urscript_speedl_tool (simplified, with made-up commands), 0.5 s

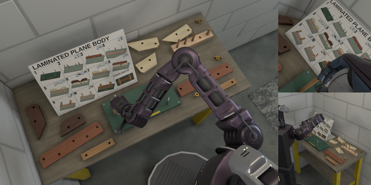R -83 1052 319, -9 99 9, -65 -13 75, 14, tips 13 26 105, 20 52 106, 5 53 106, -9 34 55, -18 33 50. Base. Camera 1177, 1 94 35, 100 -1 0

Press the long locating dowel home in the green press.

speedl(in_tool([-0.005, -0.003, 0.038, 0.00, 0.00, 0.00]), a=5)
rq_move(211)
set_thumb([0.000, 0.000, 0.000])
set_index([0.000, 0.000, 0.000])
set_middle([0.000, 0.000, 0.000])
set_ring([0.000, 0.000, 0.000])
set_little([0.000, 0.000, 0.000])
set_base([0.000, 0.000, 0.000])
